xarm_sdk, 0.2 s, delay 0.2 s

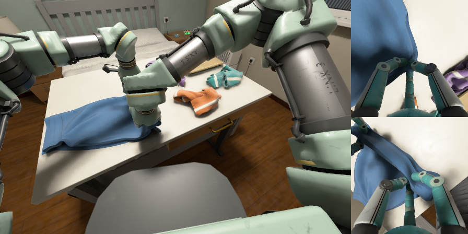R 438 58 886, 44 16 -88, -83 -30 -47, 2, tips 0 -6 146, 16 4 145, -4 3 147. L 621 109 886, 23 8 -97, 91 33 24, 7, tips 0 4 147, 10 -8 146, -15 -8 145. Base. Head -8 48. Camera 104 -10 1260, 66 -9 -75, -14 -99 0
right.set_servo_cartesian([437.9, 57.6, 886.1, -152.1, -0.1, -70.0])
right.set_gripper_position(11)
right.move_thumb(0.0, -5.8, 146.0)
right.move_index(15.8, 4.0, 145.3)
right.move_middle(-3.5, 3.0, 146.8)
left.set_servo_cartesian([621.0, 109.3, 886.3, 166.1, 0.2, 109.8])
left.set_gripper_position(39)
left.move_thumb(0.0, 4.3, 146.9)
left.move_index(10.0, -8.1, 146.0)
left.move_middle(-14.6, -8.0, 145.4)
base.move(0.0, 0.0, 0.0)
head.move(-8.1, 47.9)

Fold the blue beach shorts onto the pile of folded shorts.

right.set_servo_cartesian([435.1, 66.0, 909.8, -152.1, 0.0, -70.0])
right.set_gripper_position(207)
right.move_thumb(0.0, 21.4, 126.0)
right.move_index(-18.7, -11.2, 119.4)
right.move_middle(29.2, -17.1, 113.7)
left.set_servo_cartesian([618.1, 118.7, 909.3, 166.1, 0.1, 109.8])
left.set_gripper_position(182)
left.move_thumb(0.0, -24.8, 125.3)
left.move_index(-21.5, 13.1, 117.4)
left.move_middle(17.8, 10.6, 119.9)
base.move(0.1, -0.1, 0.0)
